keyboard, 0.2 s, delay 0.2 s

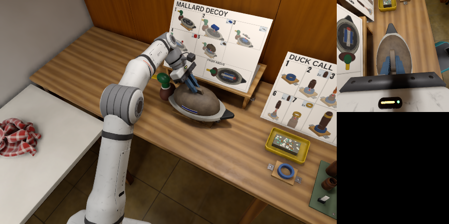R 47 734 662, 49 82 -31, -53 0 -85, 13. Base. Camera 900, -7 80 59, 100 9 0

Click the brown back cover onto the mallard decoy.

> f4 x7
